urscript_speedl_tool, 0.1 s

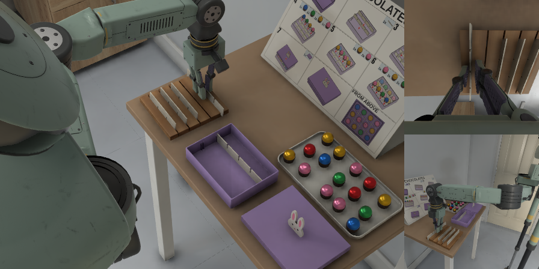R 2 1016 1008, 0 100 0, -84 0 -54, 14. Base. Camera 1054, 0 76 64, 100 0 0

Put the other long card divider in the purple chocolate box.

speedl(in_tool([0.000, 0.000, 0.000, 0.00, 0.00, 0.09]), a=5)
rq_move(255)
set_base([0.000, 0.000, 0.00])
